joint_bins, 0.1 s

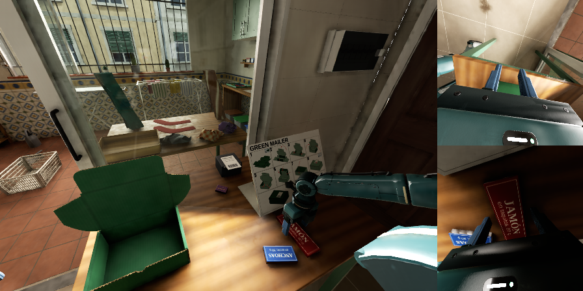R joints 69 82 -100 105 79 -64 26, 341 -436 24, -5 -1 -100, 0 -100 1, 84. L joints 71 71 -74 106 -96 90 -54, 420 364 161, -1 -1 -100, 100 4 -1, 36. Torso joints 411. Base. Camera 114 -34 584, 80 -32 -50, -37 -93 0

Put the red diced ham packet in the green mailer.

127 127 128 126 128 129 128 195 128 127 128 128 128 128 128 84 128 128 128 128
